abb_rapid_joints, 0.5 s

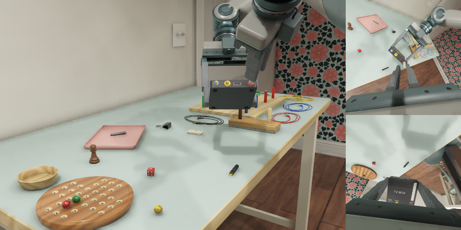R joints 26 114 -51 116 151 -50 88, 384 -475 155, 23 63 -74, -94 34 0, 99. L joints 78 -9 -70 96 -93 64 -135, 388 -357 243, -26 -70 -66, -74 -30 61, 20. Torso joints 703. Camera 708 190 317, -26 -93 -26, -96 27 -2
T_ROB_R: MoveAbsJ [25.6,113.6,-51.2,115.9,150.9,-50.2,87.8], vmax, fine, tool0;
T_ROB_R: g_MoveTo 99.4;
T_ROB_L: MoveAbsJ [78.1,-9.1,-70.2,96.3,-92.7,64.3,-135.3], vmax, fine, tool0;
T_ROB_L: g_MoveTo 20.4;
Set_torso [703.2];

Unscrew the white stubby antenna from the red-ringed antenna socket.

T_ROB_R: MoveAbsJ [25.7,113.6,-51.3,115.9,151.0,-50.2,87.6], vmax, fine, tool0;
T_ROB_R: g_MoveTo 80.2;
T_ROB_L: MoveAbsJ [77.1,-9.9,-71.5,95.8,-94.2,63.3,-135.2], vmax, fine, tool0;
